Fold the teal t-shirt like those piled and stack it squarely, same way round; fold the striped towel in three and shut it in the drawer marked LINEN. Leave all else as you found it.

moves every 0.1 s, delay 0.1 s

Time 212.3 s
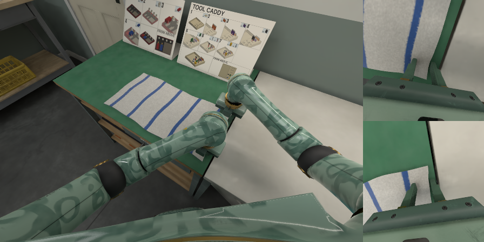C556 R551635345505599516584505447030e592594281 L522635307503599514584505447030e456595271 E492556

R505504497499500499497 L505502496499500499496
R505503497 L505502496
R506503497499500499493 L505502496499500498494
L505502496
R505504497499500499497 L505502496499500499496
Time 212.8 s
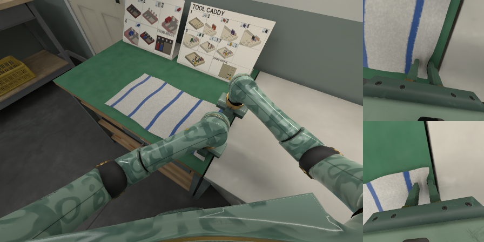C556 R552635344504599515584505447023e593594280 L523635306504599514585504447023e457595271 E492556

R506504497
R506503497499500498493 L505502496499500499495
R506503497
R506504497499500499497 L504502497499500499495
L505502497
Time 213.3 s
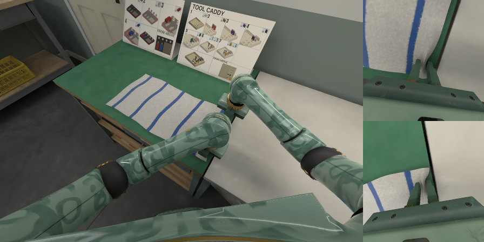C556 R552635344504599515584505447015e594594280 L524635306503599514584505447014e458595271 E492556

R506504497500500498492 L506502496499500499493
R508503496500500498493 L506502495499500499493
R508504496499500498495 L505502496
hold
L503502497
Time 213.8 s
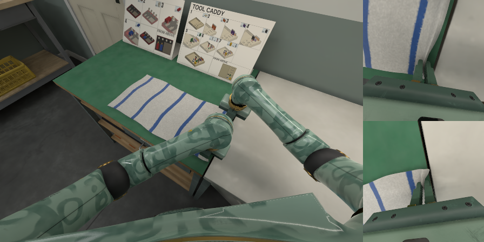C556 R554635343504599516584505446004e595594279 L525635305503599514584505447006e458595271 E492556

hold
R504503498499500499500
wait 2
R504500498499500498500 L503499498499500498500
R504496499 L503496498
R502492500499500498500 L501492499499500498490
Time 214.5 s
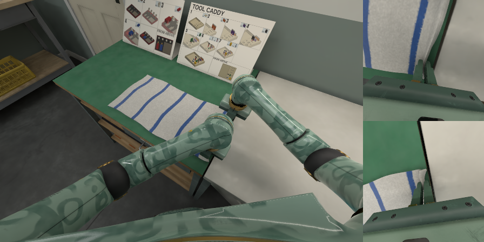C556 R554635343505599515584504446004e596593279 L526634304505599513584503446006e458595270 E492556

R500489500499500497500 L499489500499500498500
R498487500499500497500 L498488501499500498500
R498486501499500497500 L498488501498500498500
R498486502498500497500 L497487501498500497500
R497486502498500496500 L496486501498500496500
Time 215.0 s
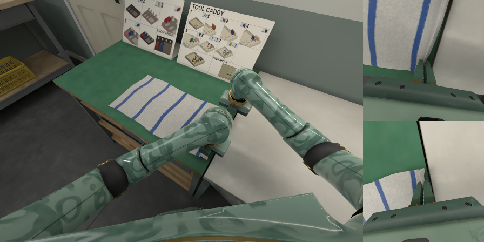C556 R554628343510599513585498447004e594590284 L525628305509599511585498447004e456595272 E492556

R495485502499500496500 L495486502498500496500
R494485503499500496500 L495486503498500496500
R493485504498500495500e499480520 L494486504498500496500
R492485505498500495500e501475523 L492486504498500496500
R492486505499501496500e499476521 L491486505499500496500
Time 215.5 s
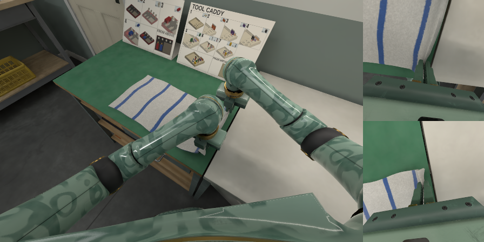C556 R550621345518598510584490447004e593582294 L522621307516598508584490447004e452594274 E492556

R492487505499500496500e497477519 L491487505499500496500
R491487505499500497500e496477518 L491489505498500496500
R491489505499500497500e495479516 L492490505498500497500
R492491504499500497500e494483513 L493491504499500497500
R494492503499500498500e494487510 L494492503499500498500
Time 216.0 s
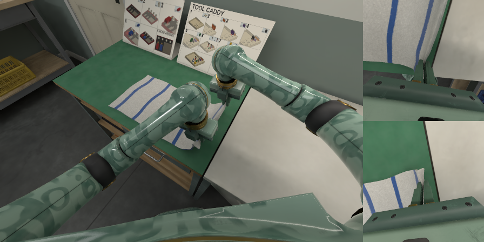C556 R546614348525596509583483447004e591570303 L517614310523597505583483447004e447593276 E492556

R496495502 L496495502499500499500
hold
hold
hold
R500499499500500499500
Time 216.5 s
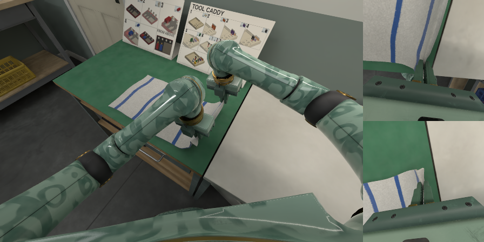C556 R544613349526596508583482447004e590568304 L516612311525597505583481447004e446592276 E492556

B502503500
B506507500
B509511500
L499500500500500499500 B513515500
R500500500 B516519500
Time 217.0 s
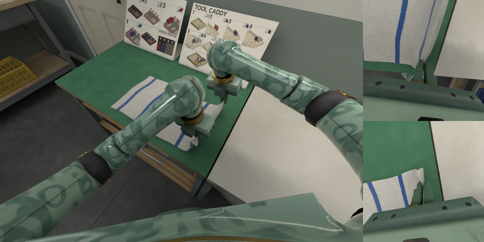C556 R544612349527596508583481447004e590568304 L516612310525597505583482447004e447592276 E492556

B519523500
B521526500
B523528500
B524529500
B525530500
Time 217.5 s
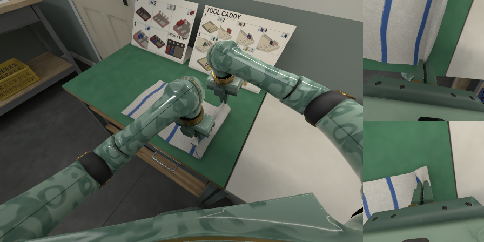C556 R545613349527596508583481447004e591568304 L516612310525597505583481447004e448592275 E492556

B525530500
B524529499
B523527499
B520524500
B518522500
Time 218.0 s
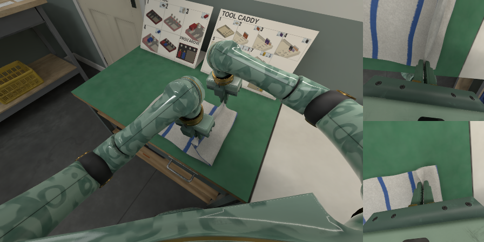C556 R545613349527596508583481447004e590568304 L516612310525597505583481447004e447592276 E492556

B515518500
B512514500
B508509500
B504505500
hold
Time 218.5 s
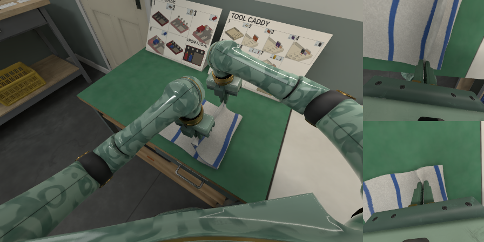C556 R545613349527596508583481447004e590568304 L516612310525597505583481447004e447592276 E492556

hold
hold
hold
R502497498 L501497499
R504494496501500499500e508492500 L502494498501500500500
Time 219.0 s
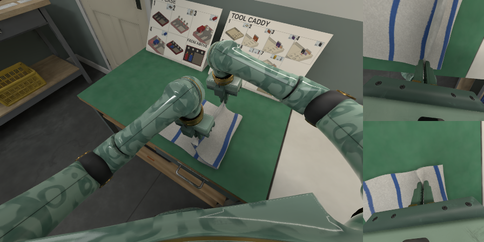C556 R545612348527596508583481447004e590568304 L516612310525597505583481447004e447592276 E492556

R505492495502499499500e510489501 L504492497
R506491495e511489500 L505491497501499500500
R508492494501500500500e512491498 L506490497501499499500
R509492493502500499500 L507490496502500499500
R510492492502499499500 L507492495
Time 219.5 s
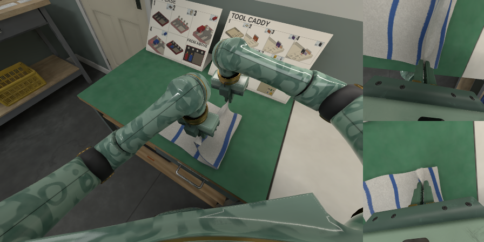C556 R549608346528595512583482447004e596563304 L519607309525596508583482447004e448590279 E492556

R512492492502500499500 L508493495502500500500e501492507
R512494492502500500500 L509493495502500500500e501490508
R512495492502500500500 L509494494502499500500e502492507
R512495491502500500500 L509495493
R512496492 L510496494502500500500
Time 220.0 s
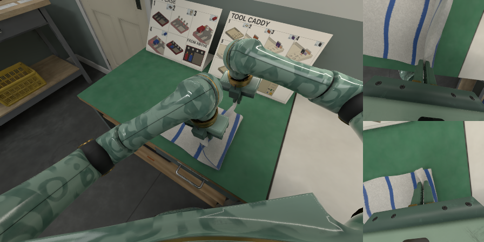C556 R555605341527595516584485447004e604560300 L524604306525596511584485448004e449586282 E492556

R510497493501500500500 L509497495
R508498494 L507498495501500500500
R505498496 L504498497
R501499499500500500500
R500500500
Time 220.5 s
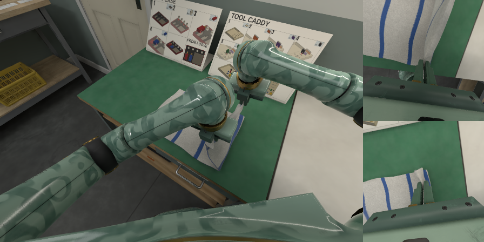C556 R559604339527595517584486447004e608560297 L527603304524596513584486447004e452585282 E492556

hold
hold
hold
hold
hold
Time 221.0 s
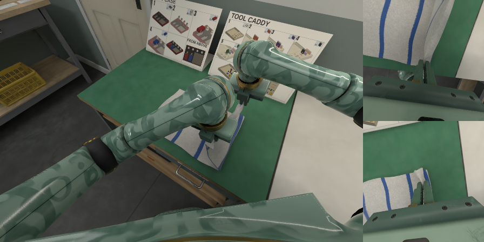C556 R559604339527595517584486447004e608560297 L527603304525596513584486447004e452585282 E492556

R497502502499500499500 L498502500499500499500
R494504504498500497500 L495505501498500498500
R492505504498500496500 L493506503498500496500
R491506505498500496500 L493507504498500496500
R491508505497500496500 L493508503497500496500
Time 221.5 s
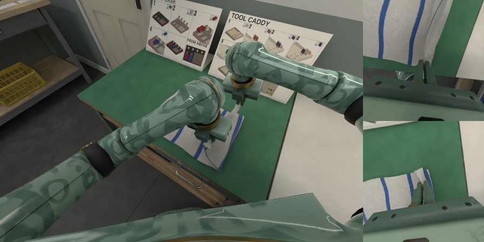C556 R556606341532594514583480448004e603560301 L525606305529595510583480448004e449588280 E492556

R490509506497500495500 L493508504496500495500
R489509507497500495500e481495513 L492509504496500495500
R489509507496500495500 L492510504496500494500
R489509507496500495500 L492511504496500494500
R489510506496500494500e477498511 L492511504496500494500e494511487
